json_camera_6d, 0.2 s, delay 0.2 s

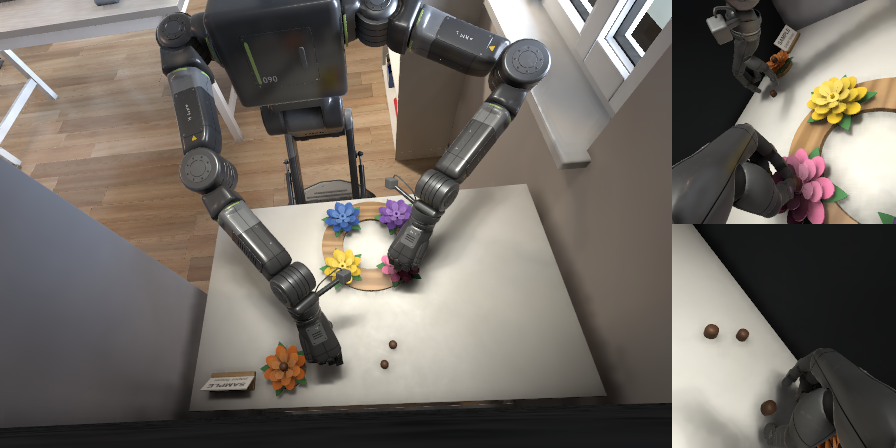R -9 290 789, 11 48 87, 39 78 -49, 31, tips 15 15 124, 15 79 126, 7 44 74, -10 40 66, -21 39 59. L 163 91 852, 12 48 87, 60 -73 32, 0, tips 15 -39 122, 17 -53 124, 7 -44 69, -10 -41 61, -21 -41 55. Base. Camera 868, -12 -48 -87
{"right": {"position": [-0.009, 0.290, 0.789], "rotation": [0.912, -0.398, 0.103, 0.395, 0.780, -0.486], "gripper": 0.031, "thumb": [0.015, 0.015, 0.124], "index": [0.015, 0.079, 0.126], "middle": [0.007, 0.044, 0.074], "ring": [-0.010, 0.040, 0.066], "little": [-0.021, 0.039, 0.059]}, "left": {"position": [0.163, 0.091, 0.852], "rotation": [-0.790, -0.482, 0.379, 0.601, -0.731, 0.323], "gripper": 0.000, "thumb": [0.015, -0.039, 0.122], "index": [0.017, -0.053, 0.124], "middle": [0.007, -0.044, 0.069], "ring": [-0.010, -0.041, 0.061], "little": [-0.021, -0.041, 0.055]}, "base": [0.000, 0.000, 0.000]}

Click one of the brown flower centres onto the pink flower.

{"right": {"position": [-0.006, 0.300, 0.808], "rotation": [0.914, -0.395, 0.093, 0.387, 0.782, -0.489], "gripper": 0.019, "thumb": [0.015, 0.023, 0.124], "index": [0.015, 0.070, 0.126], "middle": [0.007, 0.044, 0.074], "ring": [-0.010, 0.040, 0.065], "little": [-0.021, 0.039, 0.059]}, "left": {"position": [0.164, 0.092, 0.855], "rotation": [-0.791, -0.481, 0.377, 0.599, -0.734, 0.320], "gripper": 0.000, "thumb": [0.016, -0.039, 0.122], "index": [0.017, -0.053, 0.124], "middle": [0.007, -0.044, 0.068], "ring": [-0.010, -0.041, 0.061], "little": [-0.021, -0.041, 0.055]}, "base": [0.000, 0.000, 0.000]}
